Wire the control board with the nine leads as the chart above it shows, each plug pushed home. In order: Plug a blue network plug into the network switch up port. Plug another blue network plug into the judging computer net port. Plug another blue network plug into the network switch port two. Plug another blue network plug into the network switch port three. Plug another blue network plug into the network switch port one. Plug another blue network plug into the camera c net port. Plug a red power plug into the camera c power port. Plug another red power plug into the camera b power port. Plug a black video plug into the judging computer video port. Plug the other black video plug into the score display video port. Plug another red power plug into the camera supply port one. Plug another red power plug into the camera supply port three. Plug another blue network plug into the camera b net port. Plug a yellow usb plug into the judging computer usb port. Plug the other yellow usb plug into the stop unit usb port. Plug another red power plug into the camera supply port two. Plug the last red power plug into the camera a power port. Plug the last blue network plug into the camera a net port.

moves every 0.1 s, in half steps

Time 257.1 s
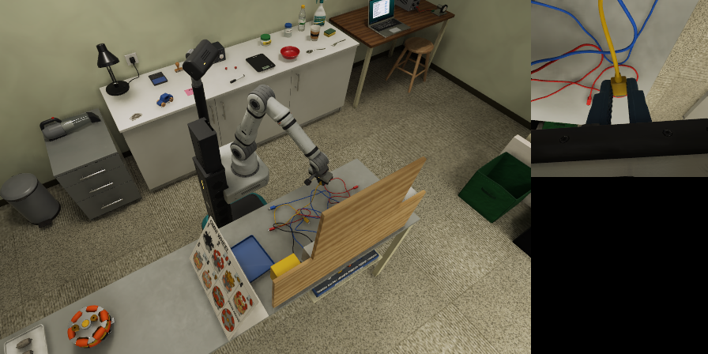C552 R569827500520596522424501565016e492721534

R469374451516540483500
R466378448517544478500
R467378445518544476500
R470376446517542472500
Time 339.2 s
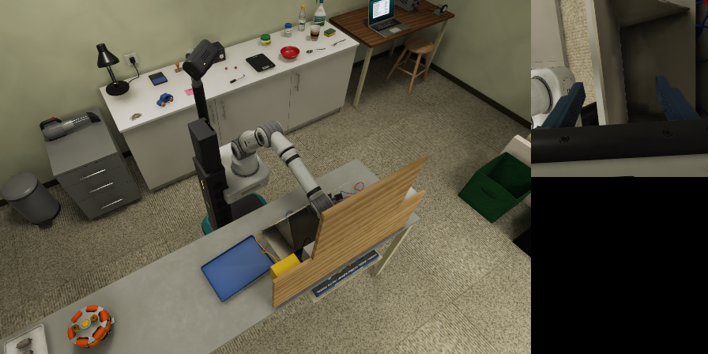C552 R554809455501583555546549426079e504740498

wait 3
R500498500
R506484492
R511466482
R515442475498492499500
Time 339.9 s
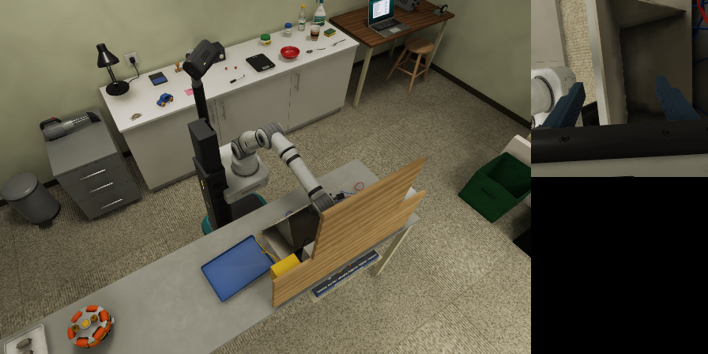C552 R555804452501583555546549426079e504741497

R515424475494480493500
R516414483484452482500
R518418491477428471530
R522430498474418468500
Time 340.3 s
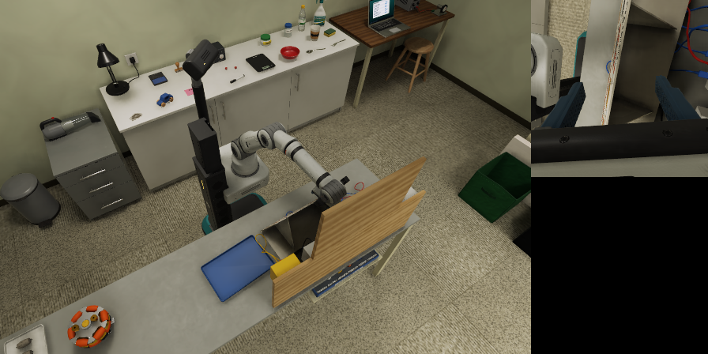C552 R559788449495590544577532444080e507742498

R527446500474422470500
R532454501475426472500
R532454501476428476500
R530452502477430478500
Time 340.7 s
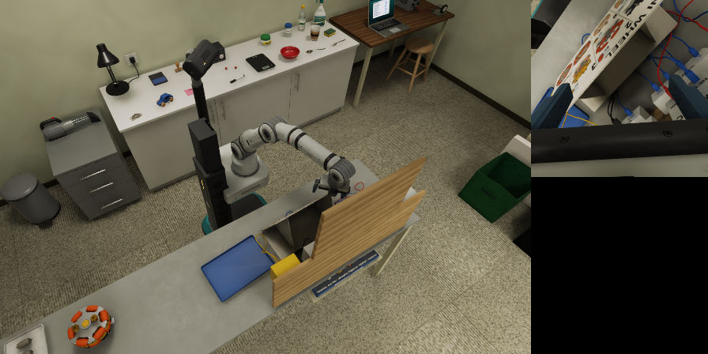C552 R565778449494597524599509488109e509739504

R528450502477428480500
R528448504476428482500
R528448504477430486500
R524454503480440489500
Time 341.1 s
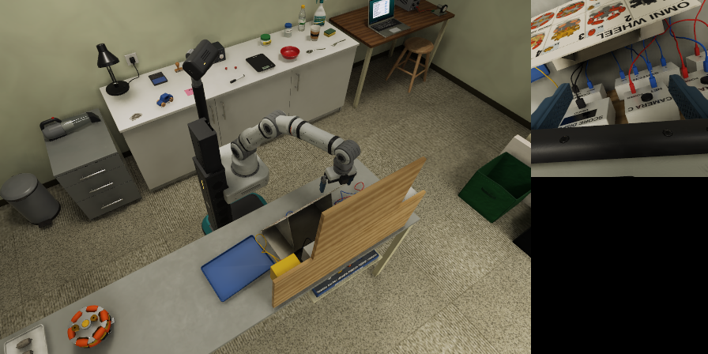C552 R571767450498600506593499537109e509736509

R518464503483452492500
R509478502491472497500
R504492501496490499500
hold
